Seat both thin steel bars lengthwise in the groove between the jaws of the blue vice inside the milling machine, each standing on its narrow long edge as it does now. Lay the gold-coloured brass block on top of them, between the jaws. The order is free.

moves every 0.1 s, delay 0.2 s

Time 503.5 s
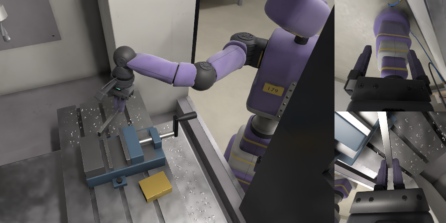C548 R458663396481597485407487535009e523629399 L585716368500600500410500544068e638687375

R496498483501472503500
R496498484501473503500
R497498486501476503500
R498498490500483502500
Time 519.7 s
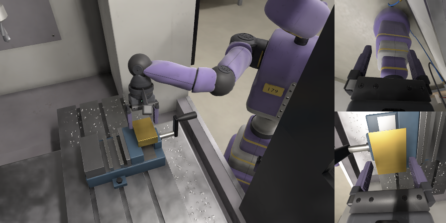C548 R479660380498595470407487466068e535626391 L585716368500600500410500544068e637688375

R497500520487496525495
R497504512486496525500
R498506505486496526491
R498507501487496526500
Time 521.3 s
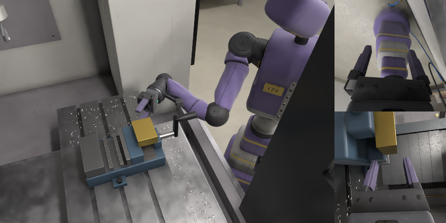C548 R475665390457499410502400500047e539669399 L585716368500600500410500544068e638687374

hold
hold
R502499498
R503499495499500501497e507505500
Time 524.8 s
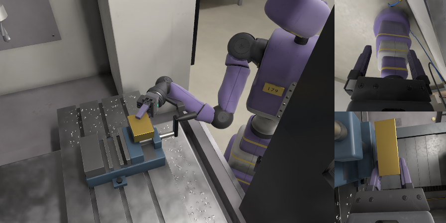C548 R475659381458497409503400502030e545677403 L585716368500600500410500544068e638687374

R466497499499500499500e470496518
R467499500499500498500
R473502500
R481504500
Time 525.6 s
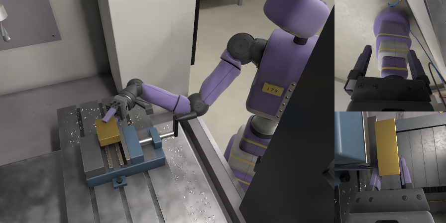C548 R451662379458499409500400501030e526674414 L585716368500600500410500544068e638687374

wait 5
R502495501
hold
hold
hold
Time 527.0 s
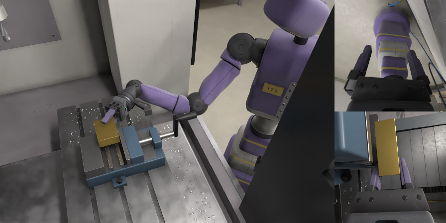C548 R450663379458499409500400501030e525675416 L585716368500600500410500544068e638687374

R503507501
R502506501499501500500
R502503501
R502500501498500500500
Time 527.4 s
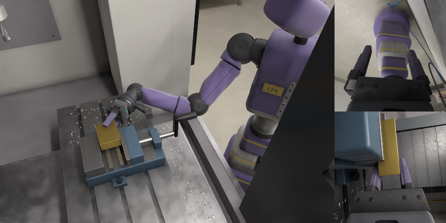C548 R450668379458499409500400501030e526676417 L585716368500600500410500544068e638687374

hold
hold
hold
R502499500500500500514
R502499500500500500511
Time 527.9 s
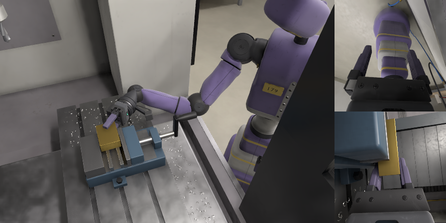C548 R450669379457499410500400501030e526677417 L585716368500600500410500544068e638687374

hold
hold
R500499506
R497499515
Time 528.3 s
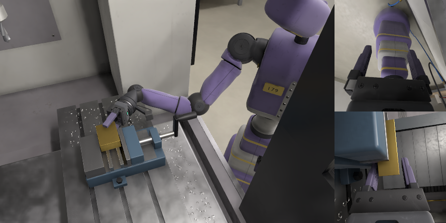C548 R450669379457499410500400501041e526677417 L585716368500600500410500544068e638687374

R495499520
R495499520
R496494515500500500479
R497486507
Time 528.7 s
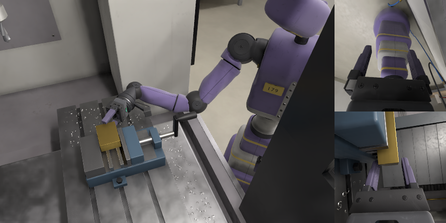C548 R449669384457499410500400501041e524677420 L585716368500600500410500544068e638687374

R500484500500500500467
R503488495
R505493491
R507497487
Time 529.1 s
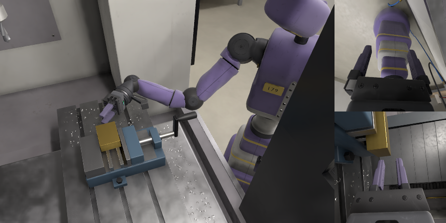C548 R447665388457499410500400501014e522675422 L585716368500600500410500544068e638687374

R508498484
R508499482
R508499482
R508499483
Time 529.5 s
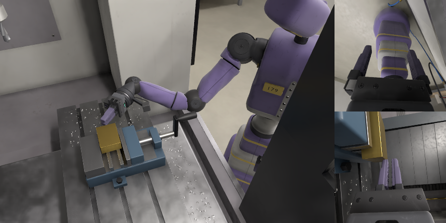C548 R449663383457500410500400501006e524675419 L585716368500600500410500544068e638687374

R507499487
R505499494
hold
R502499500
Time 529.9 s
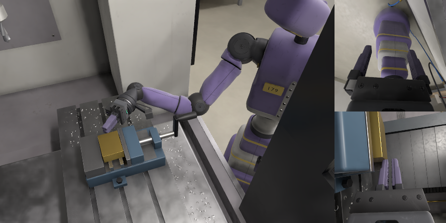C548 R451663375457499410500400501006e526676416 L585716368500600500410500544068e638687374

hold
R503497503
R504494508
R509487515500500500520
R516477522
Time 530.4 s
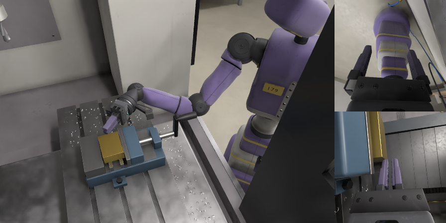C548 R451663375457499410500400501006e527676415 L585716368500600500410500544068e638687374

R523470525500500501540
R528466525500500501533e502501498
R527467521500499500532e500498497
R522474516e497497499
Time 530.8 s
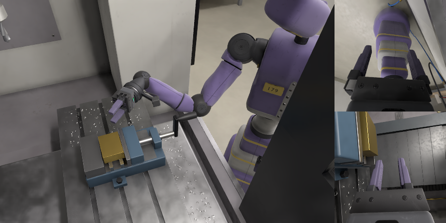C548 R458655384457500410500400500036e528678417 L585716368500600500410500544068e638687374

R514484510
R506492505
hold
hold
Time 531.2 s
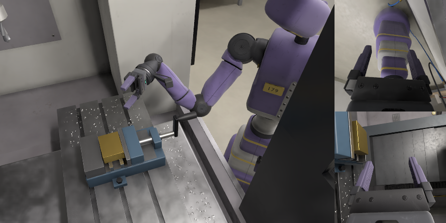C548 R467644391457500410500400500068e528678416 L585716368500600500410500544068e638687374

hold
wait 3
R501500500
hold
hold
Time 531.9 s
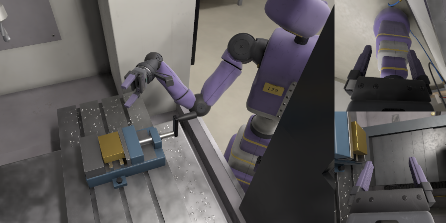C548 R467643391458500409500400500068e527677416 L585716368500600500410500544068e638687374

hold
hold
hold
hold
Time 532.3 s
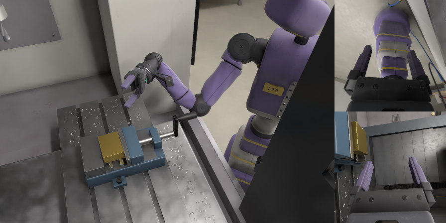C548 R467644391458500409500400500068e528677416 L585716368500600500410500544068e638687374

hold
hold
hold
hold
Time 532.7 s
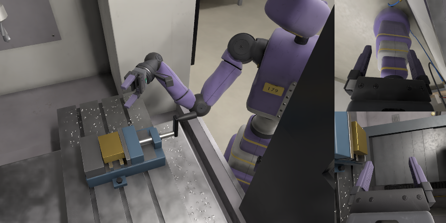C548 R467644391458500409500400500068e528677416 L585716368500600500410500544068e638687374

done
